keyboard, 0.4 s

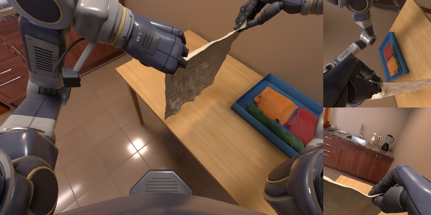R 234 249 424, -47 88 11, -51 -37 78, 0, tips 11 44 124, 24 49 125, 5 53 127, -12 47 122, -28 49 109. L 23 244 256, 35 76 55, -85 0 53, 0, tips 13 -50 123, 23 -53 127, 4 -50 126, -13 -47 121, -28 -49 110. Base. Head 0 60. Camera 1521, 0 87 50, 100 0 0

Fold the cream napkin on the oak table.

R> a1 L> a1 B -12 -17 2.5
